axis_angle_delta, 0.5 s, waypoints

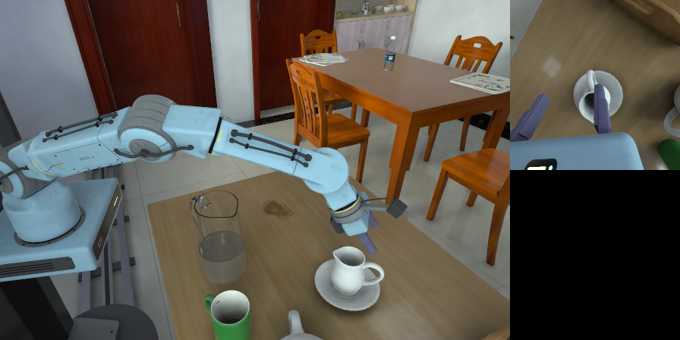R 806 -268 163, 48 -25 -84, -46 -89 0, 72. Base. Camera 520 -728 657, 10 85 -52, 99 -13 -4

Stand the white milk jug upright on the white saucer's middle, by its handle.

position: -0.2 0.2 4.0; rotation: 0.44 0.83 -0.34 0.3; gripper: 7.2
base: 0.0 0.0 0.0
